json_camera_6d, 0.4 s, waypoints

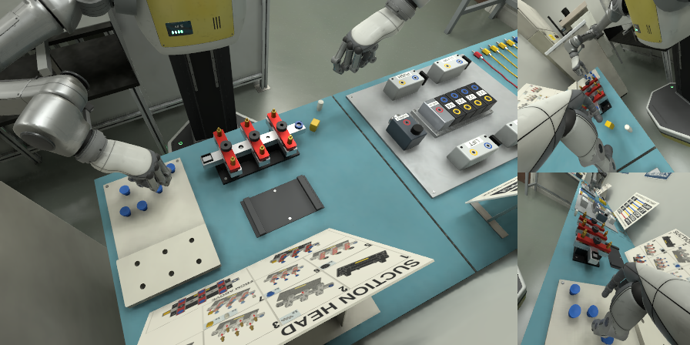R -246 19 666, 0 52 86, 100 8 -5, 28, tips 14 20 134, 16 81 136, 6 47 80, -10 43 72. L 233 -261 726, 0 51 86, 90 -37 21, 28, tips 15 -20 122, 16 -82 123, 7 -47 80, -11 -43 71. Base. Camera 642, 0 -51 -86
{"right": {"position": [-0.246, 0.019, 0.666], "rotation": [0.090, -0.854, 0.513, 0.996, 0.077, -0.046], "gripper": 0.028, "thumb": [0.014, 0.020, 0.134], "index": [0.016, 0.081, 0.136], "middle": [0.006, 0.047, 0.080], "ring": [-0.010, 0.043, 0.072]}, "left": {"position": [0.233, -0.261, 0.726], "rotation": [-0.426, -0.776, 0.465, 0.905, -0.368, 0.215], "gripper": 0.028, "thumb": [0.015, -0.020, 0.122], "index": [0.016, -0.082, 0.123], "middle": [0.007, -0.047, 0.080], "ring": [-0.011, -0.043, 0.071]}, "base": [0.000, 0.000, 0.000]}

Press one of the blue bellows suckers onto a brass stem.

{"right": {"position": [-0.245, 0.019, 0.667], "rotation": [0.090, -0.854, 0.513, 0.996, 0.078, -0.046], "gripper": 0.028, "thumb": [0.014, 0.020, 0.134], "index": [0.016, 0.081, 0.135], "middle": [0.006, 0.047, 0.080], "ring": [-0.010, 0.043, 0.072]}, "left": {"position": [0.233, -0.261, 0.726], "rotation": [-0.426, -0.776, 0.465, 0.905, -0.368, 0.214], "gripper": 0.028, "thumb": [0.014, -0.019, 0.122], "index": [0.016, -0.081, 0.123], "middle": [0.007, -0.047, 0.080], "ring": [-0.011, -0.043, 0.071]}, "base": [0.000, 0.000, 0.000]}
